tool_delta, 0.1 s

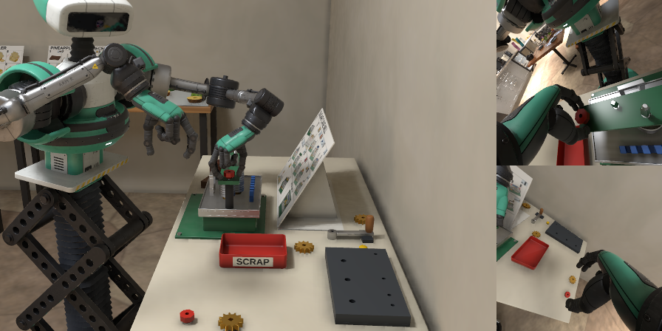R -169 354 1126, 0 100 1, 99 0 -15, 67, tips 15 6 124, 24 88 125, 6 87 125, -10 40 66, -22 39 59. L -51 509 1418, -1 100 1, 96 1 27, 39, tips 15 -19 124, 23 -74 125, 7 -73 125, -10 -40 66, -22 -40 58. Base. Camera 692, 0 33 95, 100 0 0

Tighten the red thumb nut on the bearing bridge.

R501500499500500500501t500499500i500501500m500500500r500500499l500500500 L501501499501499442501t500500500i500501500m500500500r500500501l500500500 B500500500
